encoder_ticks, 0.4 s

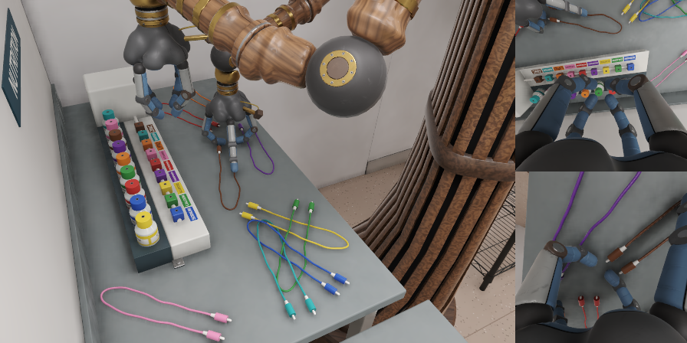R joints 18 26 -79 68 27 -75 31, 542 36 862, 0 0 -100, 93 37 0, 26, tips 0 -23 163, 146 0 157, 0 23 162, -146 0 157. L joints 68 36 -84 108 37 -107 14, 593 304 1133, 1 0 -100, -97 24 -1, 28, tips 0 24 179, 23 0 179, 0 -24 179, -24 0 179. Torso joints 708. Base. Camera 219 988 1562, 19 -75 -63, -97 -24 1
2248,2347,1149,2824,2350,1191,2402,26,0,-23,163,146,0,157,0,23,162,-146,0,157,2819,2455,1089,3271,2471,830,2208,28,0,24,179,23,0,179,0,-24,179,-24,0,179,708,0,0,2048

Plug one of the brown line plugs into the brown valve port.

2210,2355,1149,2809,2359,1203,2432,26,0,-23,163,146,0,158,0,22,162,-146,0,158,2818,2455,1090,3271,2471,830,2208,28,0,24,179,24,0,179,0,-23,179,-23,0,179,708,0,0,2048
